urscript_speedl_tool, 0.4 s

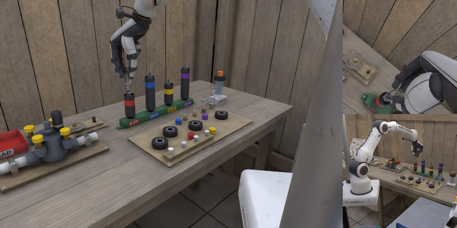R -159 228 868, 4 100 -1, -73 3 68, 17, tips 21 46 176, 34 83 178, 9 85 177, -14 61 79, -31 59 72. Base. Camera 1218, 0 41 91, 100 -1 0

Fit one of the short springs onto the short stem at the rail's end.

speedl(in_tool([0.001, 0.003, 0.070, 0.00, 0.00, 0.00]), a=5)
rq_move(252)
set_thumb([0.000, 0.000, 0.000])
set_index([0.000, 0.000, 0.000])
set_middle([0.000, 0.000, 0.000])
set_ring([0.000, 0.000, 0.000])
set_little([0.000, 0.000, 0.000])
set_base([0.000, 0.000, 0.000])
